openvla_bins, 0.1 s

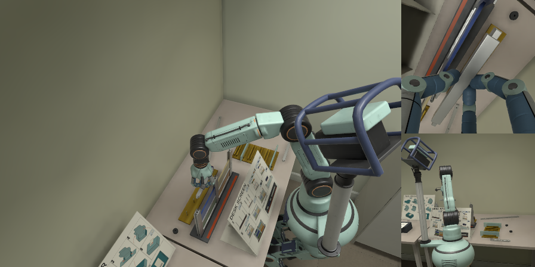R 8 226 1147, 5 69 72, -90 -27 33, 11, tips 0 -20 146, 7 7 143, -8 7 143. Base. Camera 1266, -8 -69 -72

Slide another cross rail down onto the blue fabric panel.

130 137 127 128 128 128 0 128 128 128 128 128 128 128 128 128 128 128 128
